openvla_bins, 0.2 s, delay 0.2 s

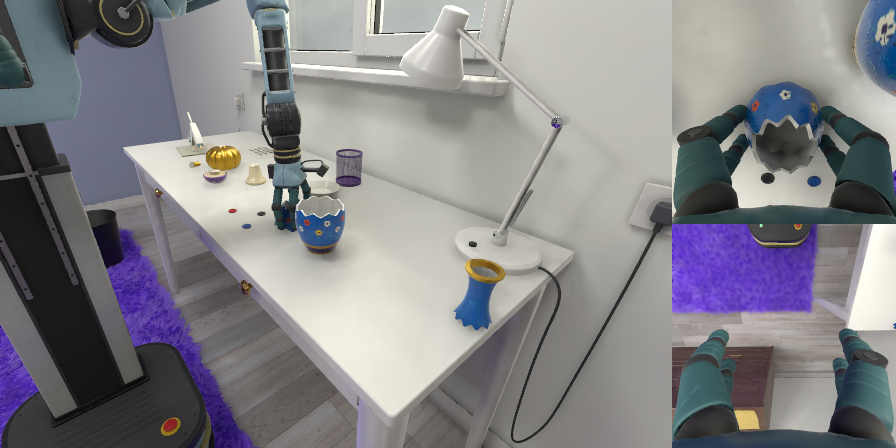R -226 -70 138, -2 89 46, 77 -28 57, 112, tips 19 -66 131, 19 66 131, -19 66 131, -19 -66 131. L -100 -22 802, 5 89 45, -21 45 -87, 75, tips 18 45 131, 19 -45 131, -19 -46 131, -19 47 131. Camera 371, 2 -89 -46

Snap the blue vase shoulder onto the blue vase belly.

128 128 128 128 128 128 255 128 128 128 128 128 128 128 128 128 128 128 128 129 111 119 128 128 128 134 128 128 128 128 128 128 128 128 128 128 128 128
